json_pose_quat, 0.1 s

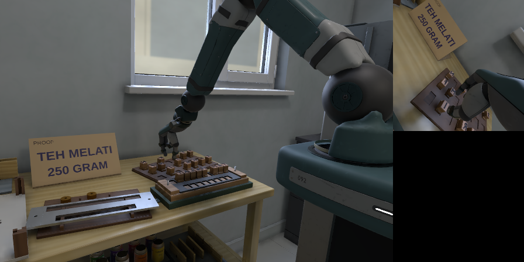R 111 -577 90, -12 -2 -99, 23 -97 0, 18, tips 15 24 124, 15 70 125, 6 43 74. Base. Camera 552 211 365, -56 -80 -20, -82 57 5
{"arm": {"position": [0.111, -0.577, 0.090], "rotation": [0.006, 0.992, 0.115, -0.059], "gripper": 0.018, "thumb": [0.015, 0.024, 0.124], "index": [0.015, 0.070, 0.125], "middle": [0.006, 0.043, 0.074]}, "base": [0.000, 0.000, 0.000]}

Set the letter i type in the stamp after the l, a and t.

{"arm": {"position": [0.109, -0.577, 0.077], "rotation": [0.007, 0.991, 0.119, -0.063]}}
